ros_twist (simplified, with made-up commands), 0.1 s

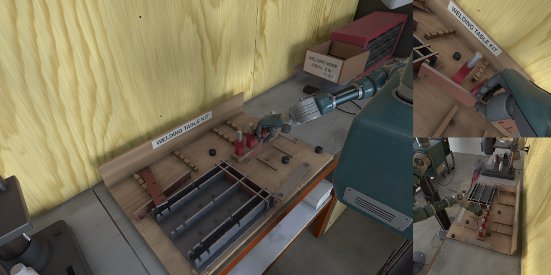R 455 -195 110, 17 2 -99, 98 12 17, 1, tips 15 39 124, 24 55 126, 6 55 125, -10 42 57, -20 38 54. Base. Camera 31 489 749, 58 -52 -62, -70 -71 -6

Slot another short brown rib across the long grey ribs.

twist: {linear: {x: -0.084, y: 0.155, z: 0.011}, angular: {x: -0.01, y: -0.01, z: 0.66}}
gripper: {position: 0.000}
thumb: {thumb_x: 0.000, thumb_y: 0.000, thumb_z: 0.000}
index: {index_x: 0.000, index_y: 0.000, index_z: 0.000}
middle: {middle_x: 0.000, middle_y: 0.000, middle_z: 0.000}
ring: {ring_x: 0.000, ring_y: 0.000, ring_z: 0.000}
little: {little_x: 0.000, little_y: 0.000, little_z: 0.000}
cmd_vel: {linear: {x: 0.000, y: 0.000}, angular: {z: 0.00}}
